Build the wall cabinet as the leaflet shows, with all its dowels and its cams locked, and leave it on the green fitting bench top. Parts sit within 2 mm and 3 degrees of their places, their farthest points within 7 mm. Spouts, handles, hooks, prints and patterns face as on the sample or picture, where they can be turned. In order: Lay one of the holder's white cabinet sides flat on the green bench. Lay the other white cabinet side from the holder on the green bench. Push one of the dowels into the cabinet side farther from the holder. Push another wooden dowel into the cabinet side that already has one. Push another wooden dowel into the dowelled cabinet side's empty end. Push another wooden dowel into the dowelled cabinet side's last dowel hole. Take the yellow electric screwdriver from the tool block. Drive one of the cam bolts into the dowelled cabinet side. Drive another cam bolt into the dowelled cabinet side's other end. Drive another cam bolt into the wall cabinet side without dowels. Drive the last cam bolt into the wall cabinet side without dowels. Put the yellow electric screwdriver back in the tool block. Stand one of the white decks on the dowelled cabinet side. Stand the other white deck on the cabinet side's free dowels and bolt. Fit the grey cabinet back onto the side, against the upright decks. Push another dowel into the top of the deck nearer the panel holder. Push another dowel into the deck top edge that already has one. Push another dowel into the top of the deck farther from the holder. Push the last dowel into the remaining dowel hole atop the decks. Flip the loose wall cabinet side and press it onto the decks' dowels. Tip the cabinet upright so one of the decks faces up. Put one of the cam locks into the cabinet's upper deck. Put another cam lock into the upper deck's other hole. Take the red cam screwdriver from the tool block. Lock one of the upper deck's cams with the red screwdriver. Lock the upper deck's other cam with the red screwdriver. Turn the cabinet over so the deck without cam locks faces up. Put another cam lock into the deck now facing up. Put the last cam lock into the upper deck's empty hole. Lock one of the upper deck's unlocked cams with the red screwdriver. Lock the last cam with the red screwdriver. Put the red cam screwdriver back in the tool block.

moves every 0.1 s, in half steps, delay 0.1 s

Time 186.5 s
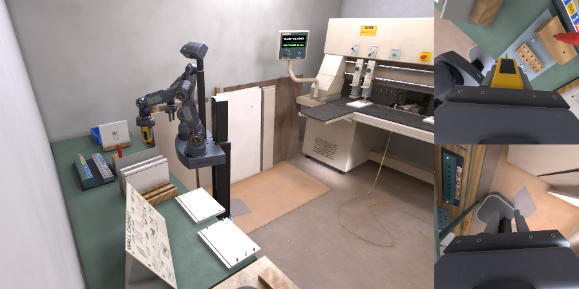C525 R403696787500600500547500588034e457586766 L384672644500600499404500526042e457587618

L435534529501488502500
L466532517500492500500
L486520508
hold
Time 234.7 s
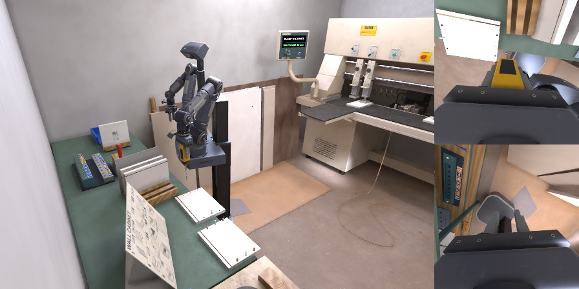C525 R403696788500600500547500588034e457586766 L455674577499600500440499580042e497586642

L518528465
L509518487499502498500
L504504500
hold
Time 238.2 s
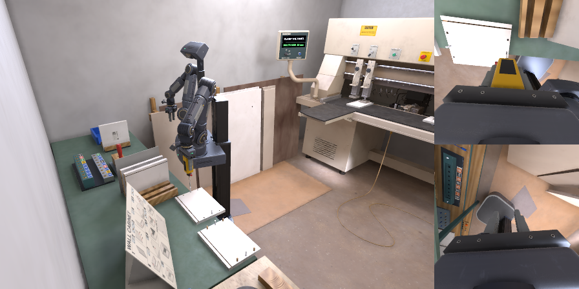C525 R403696788500600500547500588034e457586766 L459686567501600500443500582042e488585631

L501508506
hold
L499508506
L498510504
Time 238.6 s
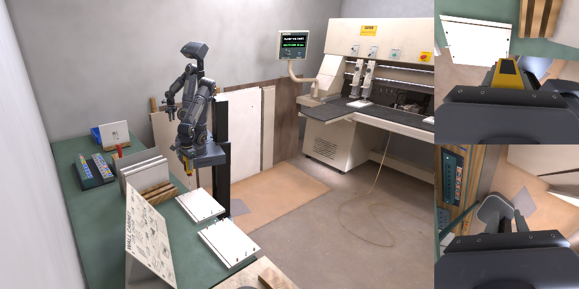C525 R403696788500600500547500588034e457586766 L460686567501600500443500582042e488585631

hold
L499510503
L500510504
L502512503
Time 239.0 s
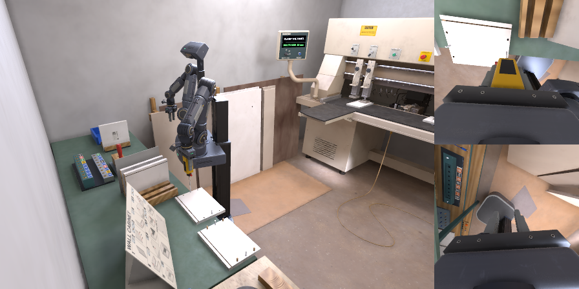C525 R403696788500600500547500588034e457586766 L459686567501600501443500582042e488585631

hold
L500512504
L500514504
hold
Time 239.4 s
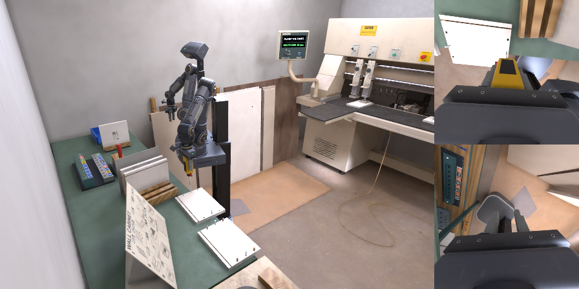C525 R403696788500600500547500588034e457586766 L460687567501600501443500582042e488585631

hold
L499514503
hold
L500516504
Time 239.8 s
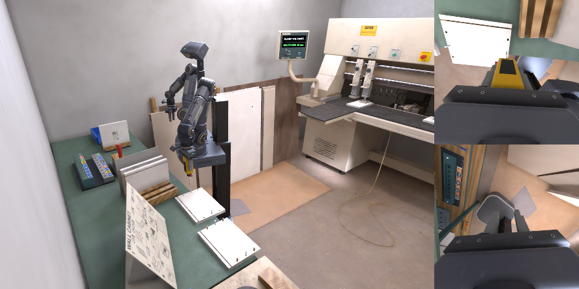C525 R403696788500600500547500588034e457586766 L460687567501600501443500582042e487585631

hold
L500516504
hold
L500516504
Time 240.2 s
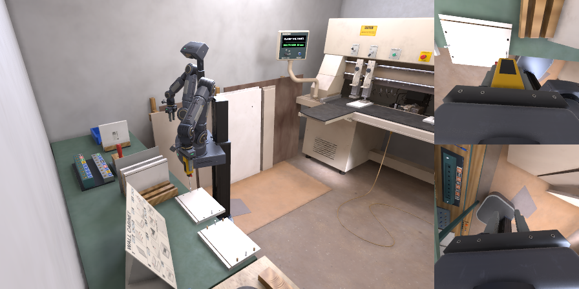C525 R403696788500600500547500588034e457586766 L460687567501600501443500582042e487585630

L500516504
L500516504
L500518504
hold
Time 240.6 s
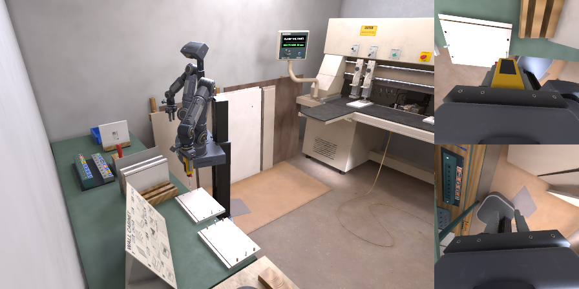C525 R403696788500600500547500588034e457586766 L460688567501600501442500582042e487585630

L500518504
L500518504
L500518504
L500520504
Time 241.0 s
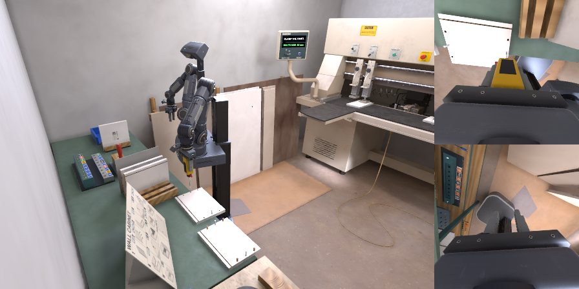C525 R403696788500600500547500588034e457586766 L460688567501600501442500581042e487585630

hold
hold
hold
hold
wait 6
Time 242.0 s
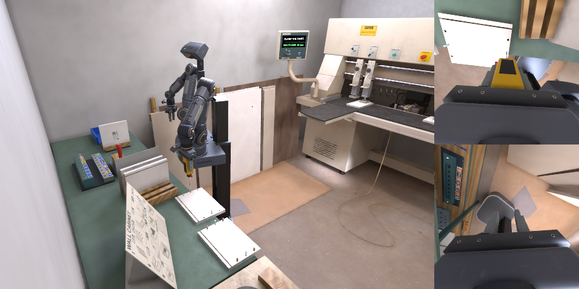C525 R403696788500600500547500588034e457586766 L460688567501600501441500581042e487585630

hold
hold
hold
L500504504
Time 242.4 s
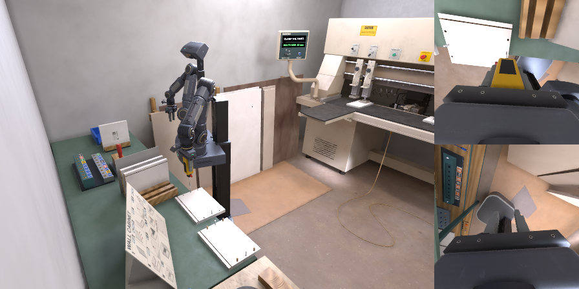C525 R403696788500600500547500588034e457586766 L460688567501600501442500581042e487585630

L499488506
L495476515498500501500
L489470531497492502500
L477464557498482501500
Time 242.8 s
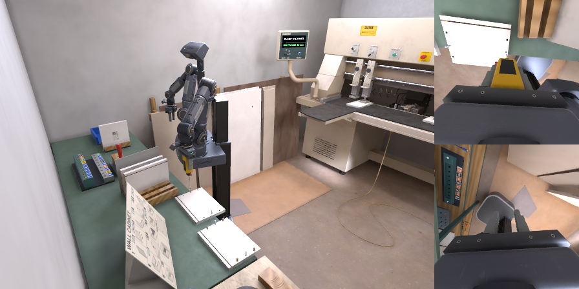C525 R403696787500600500547500588034e457587766 L459685569500600500442500582042e489585632

L465460576500472500500
L457458586501468502500
L450458593501468502500
L445460593501468502500e501500509
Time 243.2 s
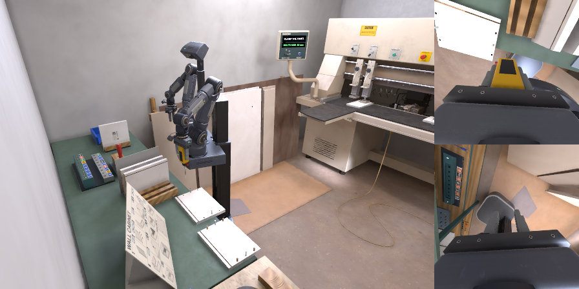C525 R403696788500600500547500588034e457586766 L451677584500600499427501568042e498586643

L440462592501468502500
L436466590503468501500
L432468587503468501500
L428472585502468503500
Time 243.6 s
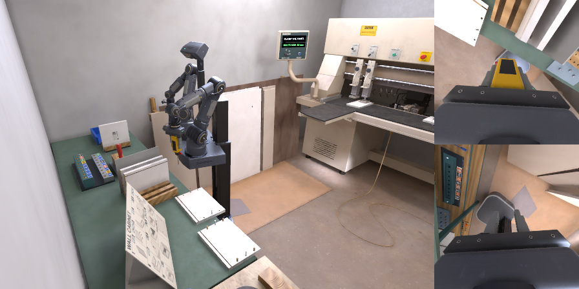C525 R403696788500600500548500588034e457586766 L438669603501600499413501549042e502588649

L424474585502470503500
L420478580501470502500
L417480578501470502500
L412482574502470503500
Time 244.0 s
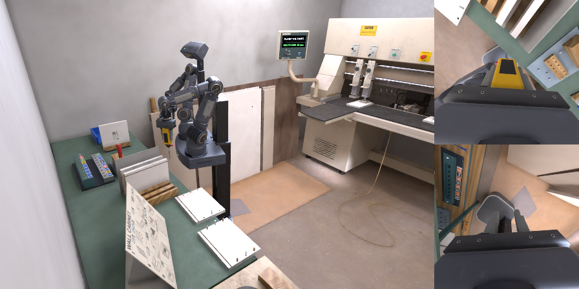C525 R403696788500600500547500588034e457586766 L422664620501600499404501528042e498586643

L410486571504470502500
L406490568503470501500
L403492563501472502500
L402494559502472503500
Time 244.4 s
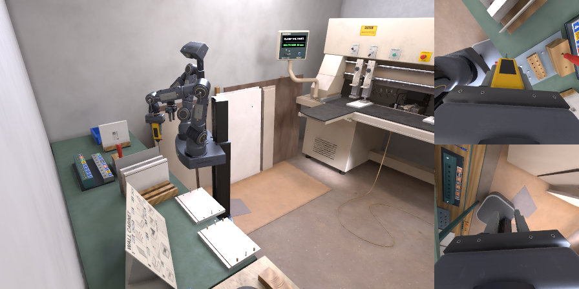C525 R403696788500600500547500588034e457586766 L403662633501600499400501507042e482585623

L398498556501470502500
L396504553501470502500
L398508547501472502500
L400510539500474500500
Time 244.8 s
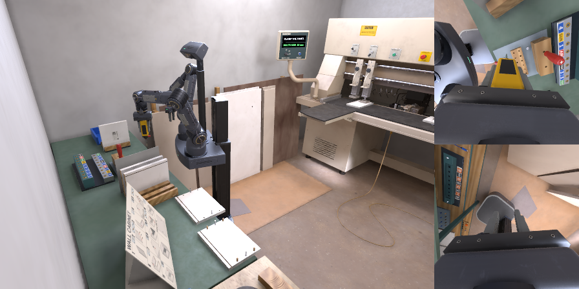C525 R403696788500600500547500588034e457586766 L380662644500600500401500486042e450594605

L396512534500472500500
L397514527499472503500e398550519
L396514522499474503500e404554524
L393518517501474502500e407556532
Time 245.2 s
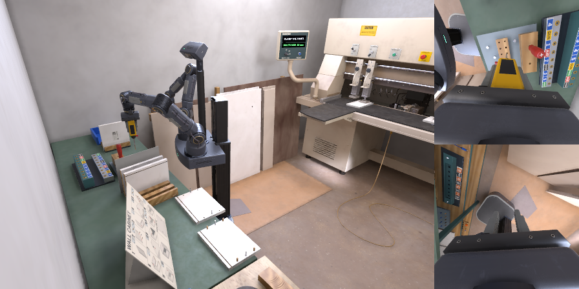C525 R403696788500600500547500588034e457586766 L358664651500600499406500466042e426602610

L395522514501474502500e411558539
L399522509499476503500e417564545
L406522504499478503500e425566549
L436524503501486502500
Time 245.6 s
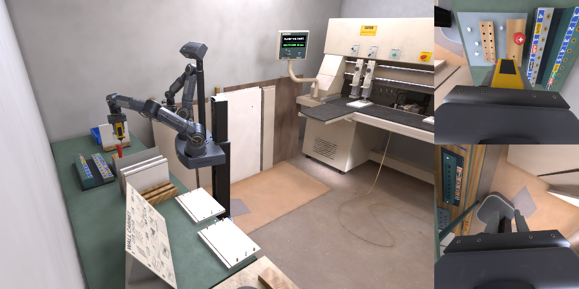C525 R403696788500600500547500588034e458586766 L335669654501600500414500450042e408613620

L462524500501492502500
L487514499499496503500
hold
hold
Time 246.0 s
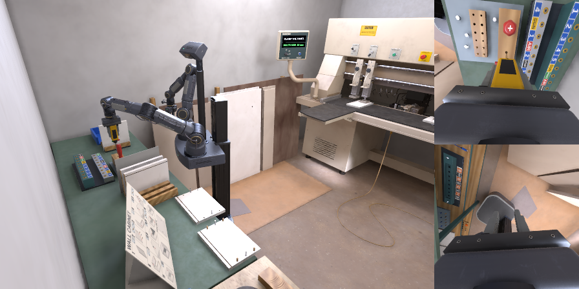C525 R403696788500600500547500588034e458587766 L327674654500600500417500445042e401619626

hold
L502500503
hold
hold
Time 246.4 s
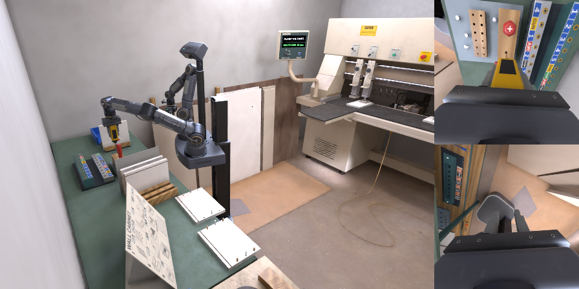C525 R403696788500600500547500588034e458587766 L327674654500600500417499445042e401619626

hold
hold
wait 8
L507508503
L507518503
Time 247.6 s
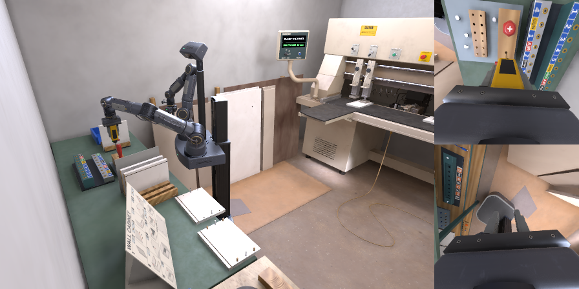C525 R403696788500600500547500588034e458587766 L327673654500600500417499445042e401619626

L507522503
L505522504
L505520504
L502518503
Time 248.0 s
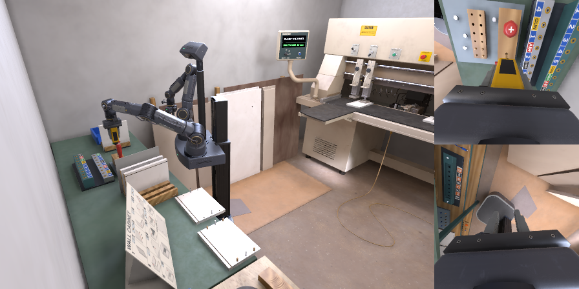C525 R403696788500600500547500588034e458587766 L328678654499600500417499445042e401620624

L502510503
hold
hold
hold
hold
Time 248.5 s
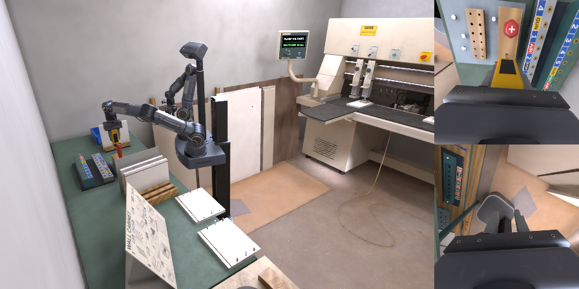C525 R403696788500600500547500588034e458587766 L328680654500600500417499445042e401620624

L504516502
L504532502
L502544503
L502546503
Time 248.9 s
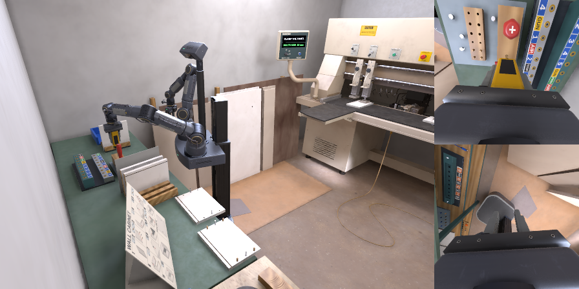C525 R403696788500600500547500588034e458587766 L328685654499600500417499445042e401621623

L504542502
L504534502499500498524e484534486
L504522502e485530491
L504510502
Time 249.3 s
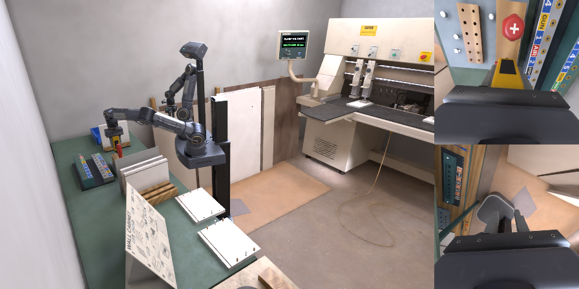C525 R403696788500600500547500588034e458586766 L328693654499600500417499445042e400624621

hold
L505500504500500500500
hold
L502502503
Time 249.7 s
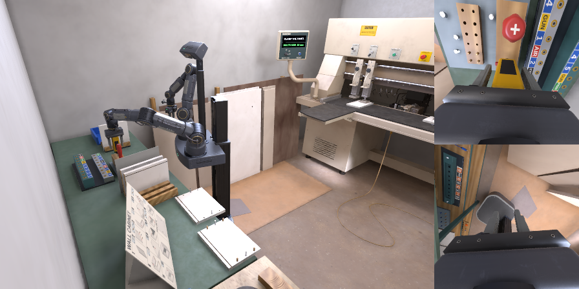C525 R403696787500600500547500588034e458586766 L328694654499600500417499445066e399625621

hold
hold
hold
L504478502
L504452502
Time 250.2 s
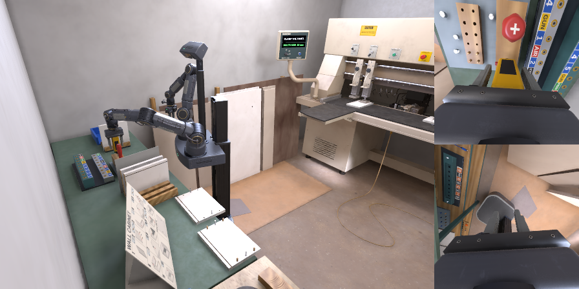C525 R403696788500600500547500588034e458586766 L328694654500600500417500445066e399625621

L503422505
L503404505500500500466
L503406505497500499500
L505422508494502499500e491502527
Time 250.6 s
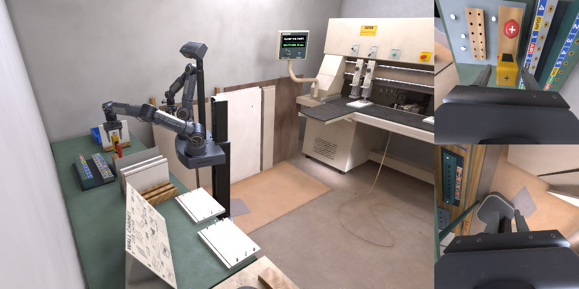C525 R403696788500600500547500588034e458586766 L328679654499600500417500445066e401620624

L508454521483510499500
L514482534470518497500
L521498548457524499500
L525508555450528499500
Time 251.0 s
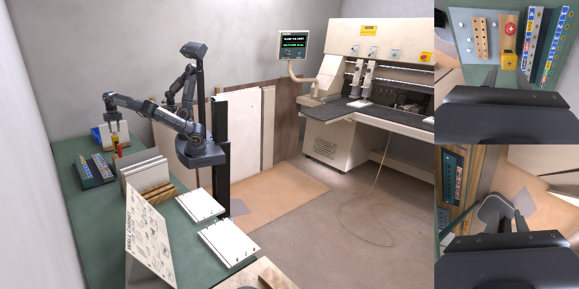C525 R403696787500600500547500588034e458586766 L329667657500599488413494451032e401617633

L528520553447532502500
L530532552447536505500
L532538551448536507500e497506549
L528542553450536507500
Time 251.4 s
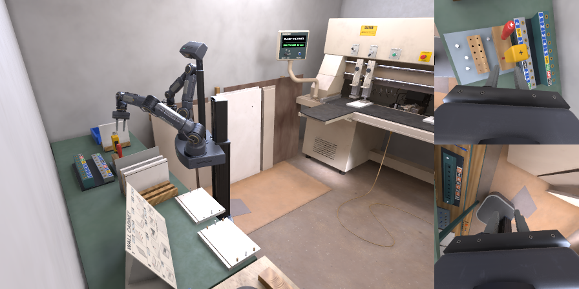C525 R403696788500600500547500588034e458586766 L335671668491587452405479478032e402614649

L526548552451538509500
L526550552453540511500
L525550551455540511500
L522548550456542513500
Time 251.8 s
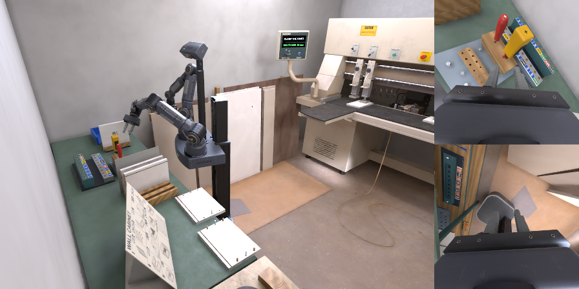C525 R403696788500600500547500588034e458586766 L340679677472567431405471510032e403616663

L520546551456542513500e499526548
L517542550459542514500
L515536547462542512500
L514528541467540511500
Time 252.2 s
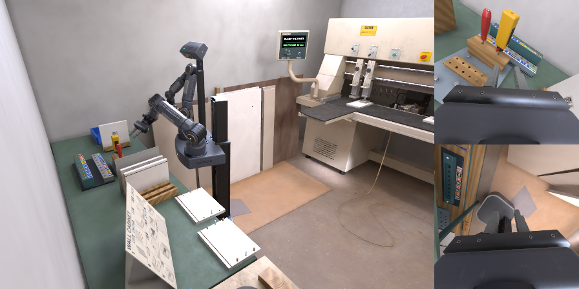C525 R403696788500600500547500588034e458586766 L344690689441536428420473553032e404621677

L510520531475530509500
L507514522484520505500
L503506512492510503500
L501502506
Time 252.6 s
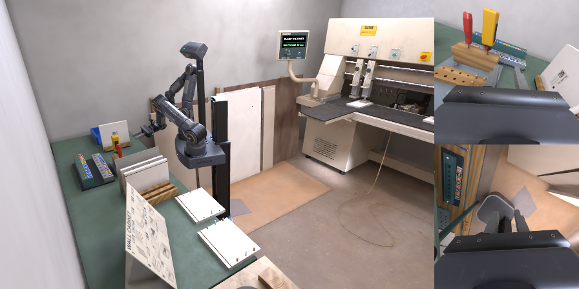C525 R403696788500600500547500588034e458586766 L346694695423518439436480574032e407624686

hold
L501502502500500500500
L501502502
hold
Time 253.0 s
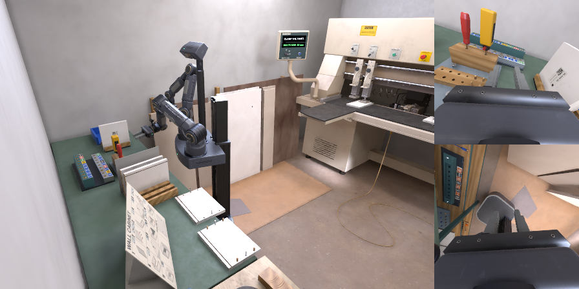C525 R403696788500600500547500588034e458586766 L346694696422517440437481576032e407624686

B497503502
B492511506
B486520511
B481529515
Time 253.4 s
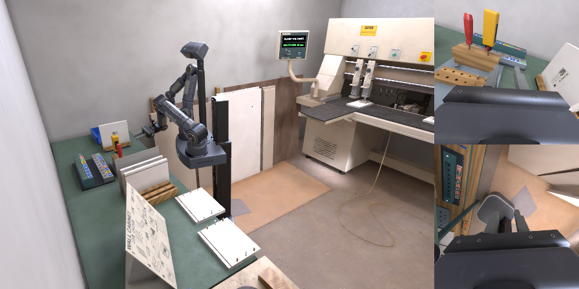C525 R405697786500600499546501589034e459586764 L349695693423517439436481575032e409624684

B475536518
B472544520
B469550523
B465555526
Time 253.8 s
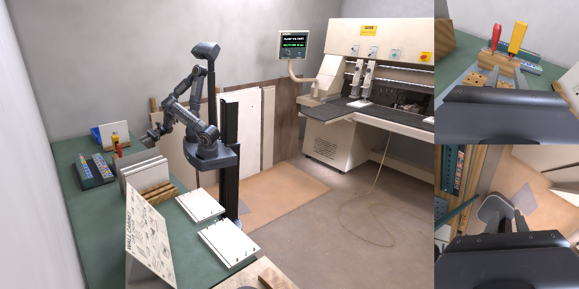C525 R414697770500600500541500591034e469586754 L365695674427517434432481571032e423624669

B464556526
B461558529
B462556529
B462556528
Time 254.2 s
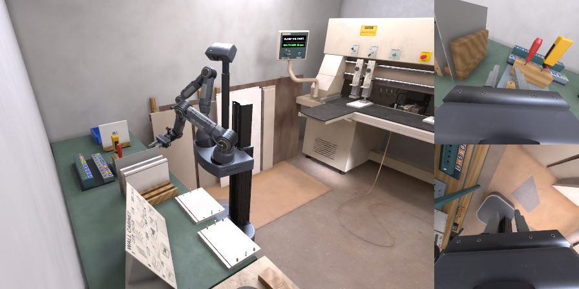C525 R432696746500600500533500594034e487586735 L391695646433517428426481565032e448624647

B464554527
B466550526
B468546524
B472541521
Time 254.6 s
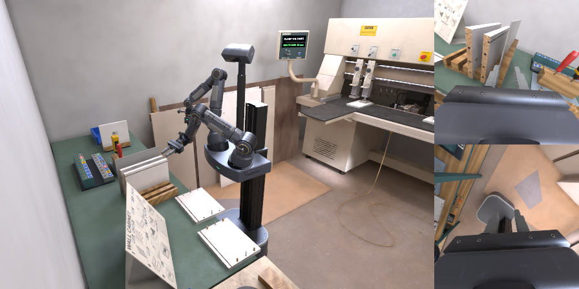C525 R450697726500600500525500597034e505586719 L417695623439517423421481559032e474624628

B477534518
B483526514
B487519510
B493511505
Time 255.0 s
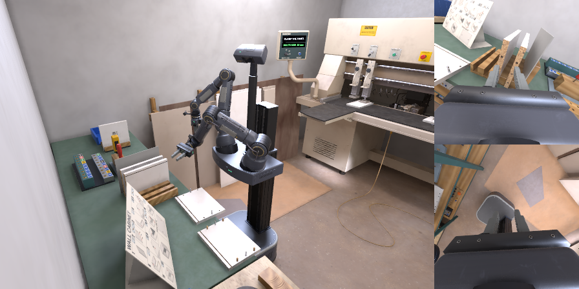C525 R462697714500600500520500598034e518586710 L434694610442517420418481555032e493624617

hold
hold
hold
hold
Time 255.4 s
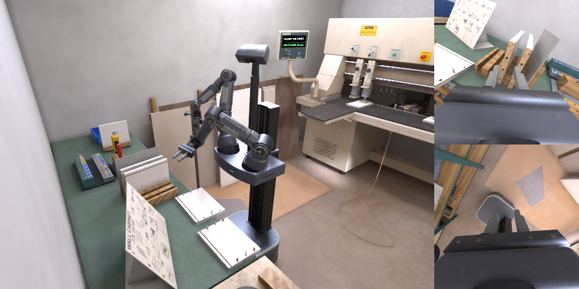C525 R463697713500600500520500598034e521586708 L435695609443517420418481554032e496624615

hold
L495500503496504500500
L486502504490510499500
L477504505485516498500
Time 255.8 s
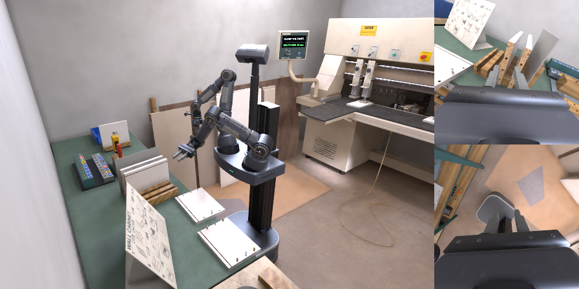C525 R463697713500600500520500598034e521586708 L435695609441515421419482556032e496624615

L472506504482520497500
L467506504479522497500
L464508503477522498500
L461522498480520498500
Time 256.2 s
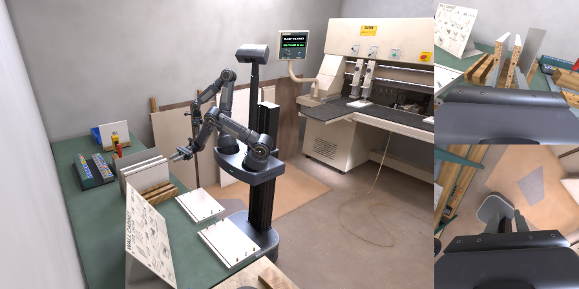C525 R463697713500600500520500598034e521586708 L428696609430506428428492569032e495627617

L461534491486518500500
L468538487492510498500
L479530489497504499500
L491516496
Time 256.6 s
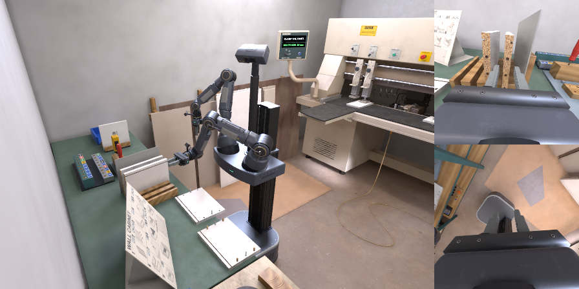C525 R463697713500600500520500598034e521586708 L421703607424500435435500576032e492633618

L498506501
hold
L501500502
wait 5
L498498501
hold
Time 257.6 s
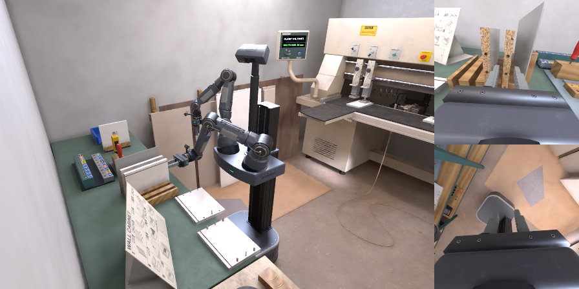C525 R463697713500600500520500598034e521586708 L420704606423500436436500577032e491635618

hold
hold
L484502489498500501500
L464502473
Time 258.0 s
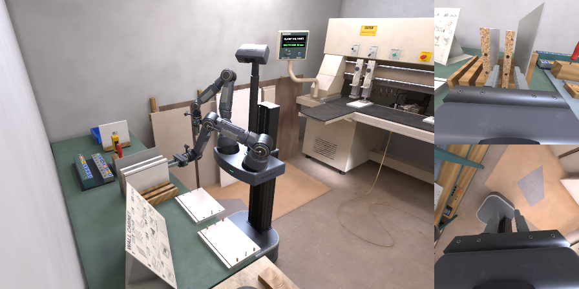C525 R463697713500600500520500598034e521586708 L420704606423500436436500577032e491635618

L451502460
L443500453
L440500453
L445500457
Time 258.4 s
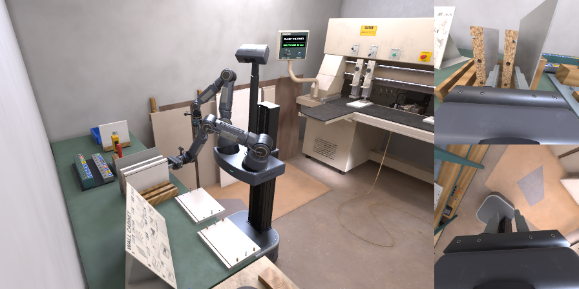C525 R463697713500600500520500598034e521586708 L410704598424499436436500576032e489638613

L461500468
L477500482499500498468
L490500495
L496500500
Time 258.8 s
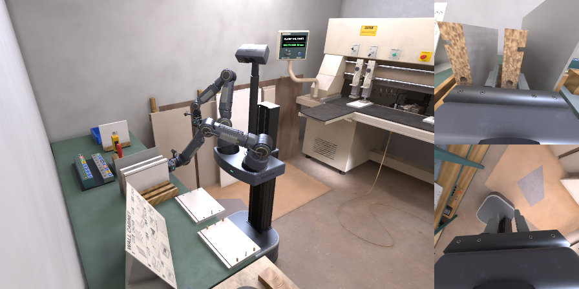C525 R463697713500600500520500598034e521586708 L401704590424500436435500576032e487641609

hold
hold
hold
hold
L503480505503500498500
